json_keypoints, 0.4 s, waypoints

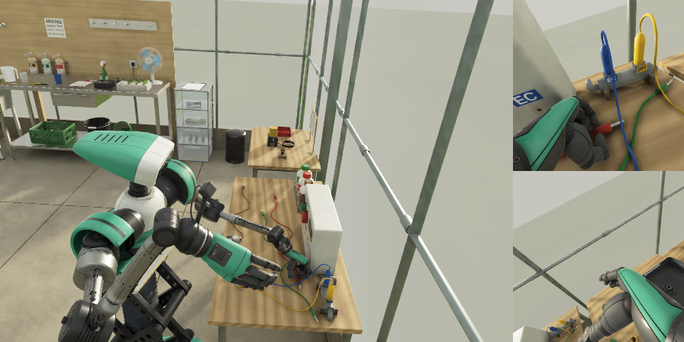R 522 -287 583, 27 78 -57, 89 -43 -17, 96, tips 15 -12 123, 21 106 124, 4 106 125, -13 107 122, -28 104 102. L 572 277 7, 12 -34 -93, -95 -32 -1, 9, tips 18 -30 106, 18 -65 107, 6 -43 73, -10 -41 66, -21 -39 60. Base. Camera 679 -891 1111, -24 86 -45, 96 29 5
{"right": {"points": [489.6, -380.3, 650.5, 470.7, -262.0, 592.2, 573.7, -311.8, 573.0], "thumb": [14.9, -12.0, 123.1], "index": [21.1, 105.6, 124.2], "middle": [3.9, 106.3, 125.3], "ring": [-12.5, 106.7, 121.6], "little": [-28.1, 104.4, 102.2]}, "left": {"points": [557.5, 318.8, 118.7, 558.3, 272.7, 6.9, 586.2, 282.2, 7.1], "thumb": [17.6, -29.6, 105.7], "index": [17.9, -64.6, 106.8], "middle": [6.1, -43.5, 73.2], "ring": [-9.9, -40.6, 66.1], "little": [-20.9, -38.8, 59.6]}, "base": [0.0, 0.0, 0.000]}

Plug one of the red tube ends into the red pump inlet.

{"right": {"points": [489.3, -380.3, 650.7, 470.4, -261.9, 592.4, 573.4, -311.7, 573.3]}, "left": {"points": [557.6, 314.6, 107.6, 559.3, 269.1, -4.4, 587.3, 278.7, -3.9], "thumb": [17.1, -28.5, 107.1], "index": [17.2, -65.8, 108.6], "middle": [6.1, -43.5, 74.3], "ring": [-9.9, -40.5, 64.9], "little": [-21.0, -38.9, 58.4]}}
